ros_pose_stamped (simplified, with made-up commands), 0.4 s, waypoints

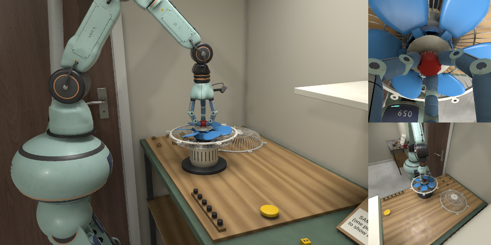R 435 -94 190, 0 0 -100, -43 -90 0, 25, tips 0 -21 146, 19 9 146, -14 12 146. Base. Camera 18 -1115 494, 31 91 -27, 94 -33 -3
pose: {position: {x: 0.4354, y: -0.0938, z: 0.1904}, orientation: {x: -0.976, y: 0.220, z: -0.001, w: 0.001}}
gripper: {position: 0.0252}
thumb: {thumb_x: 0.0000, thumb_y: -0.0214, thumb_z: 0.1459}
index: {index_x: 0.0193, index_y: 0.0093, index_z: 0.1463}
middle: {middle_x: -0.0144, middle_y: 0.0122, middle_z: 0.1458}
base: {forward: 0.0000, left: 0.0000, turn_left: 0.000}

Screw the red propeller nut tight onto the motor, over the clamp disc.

pose: {position: {x: 0.4352, y: -0.0936, z: 0.2045}, orientation: {x: -0.975, y: 0.224, z: -0.001, w: 0.001}}
gripper: {position: 0.0430}
thumb: {thumb_x: 0.0000, thumb_y: -0.0289, thumb_z: 0.1459}
index: {index_x: 0.0257, index_y: 0.0151, index_z: 0.1465}
middle: {middle_x: -0.0255, middle_y: 0.0151, middle_z: 0.1462}
